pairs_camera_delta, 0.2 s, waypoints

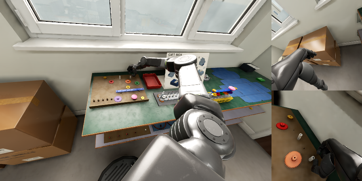R -44 -145 845, -21 66 73, -69 -62 36, 9, tips 18 30 106, 18 64 108, 7 44 74, -10 40 66, -22 39 59. L -476 167 203, -10 68 73, 71 56 -42, 96, tips 15 12 123, 21 -106 124, 4 -106 125, -13 -107 122, -28 -104 102. Base. Head -46 41. Camera 558, 10 -68 -73

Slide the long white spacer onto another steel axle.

R: position x=+1 y=+0 z=+0 rotation rx=+0.1 ry=+0.0 rz=-0.1 thumb thumb_x=+0 thumb_y=-1 thumb_z=+0 index index_x=+0 index_y=+0 index_z=+0 middle middle_x=+0 middle_y=+0 middle_z=+0 ring ring_x=+0 ring_y=+0 ring_z=+0 little little_x=+1 little_y=+0 little_z=-1 | L: position x=+0 y=+0 z=+0 | base forward=+0 left=+0 turn_left=+0.0
